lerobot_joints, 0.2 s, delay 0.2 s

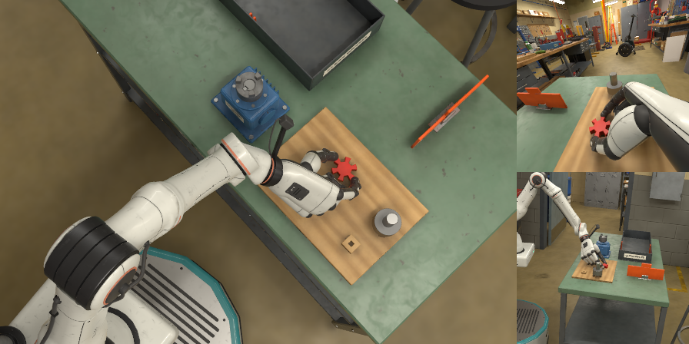R joints 1 24 119 106 -52 24, 678 -177 31, 68 -16 -72, -23 -97 0, 29, tips 22 31 176, 21 102 178, 9 61 93, -14 58 83, -30 58 75. Torso joints 411. Camera 330 -216 1311, 18 14 -97, 61 -79 0
{"j1.pos": 0.5, "j2.pos": 23.8, "j3.pos": 118.8, "j4.pos": 105.7, "j5.pos": -52.5, "j6.pos": 24.1, "grip.pos": 22, "thumb_x.pos": 22.3, "thumb_y.pos": 31.0, "thumb_z.pos": 176.5, "index_x.pos": 21.4, "index_y.pos": 102.3, "index_z.pos": 177.7, "middle_x.pos": 9.2, "middle_y.pos": 60.9, "middle_z.pos": 93.5, "ring_x.pos": -13.8, "ring_y.pos": 58.1, "ring_z.pos": 83.4, "little_x.pos": -30.4, "little_y.pos": 58.0, "little_z.pos": 75.4, "t1.pos": 411.0}

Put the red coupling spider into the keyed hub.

{"j1.pos": 0.3, "j2.pos": 19.1, "j3.pos": 118.6, "j4.pos": 110.6, "j5.pos": -53.1, "j6.pos": 17.7, "grip.pos": 11, "thumb_x.pos": 22.8, "thumb_y.pos": 50.3, "thumb_z.pos": 172.6, "index_x.pos": 23.5, "index_y.pos": 83.6, "index_z.pos": 174.0, "middle_x.pos": 9.3, "middle_y.pos": 62.9, "middle_z.pos": 89.4, "ring_x.pos": -14.1, "ring_y.pos": 59.0, "ring_z.pos": 79.9, "little_x.pos": -30.3, "little_y.pos": 58.9, "little_z.pos": 72.8, "t1.pos": 411.1}
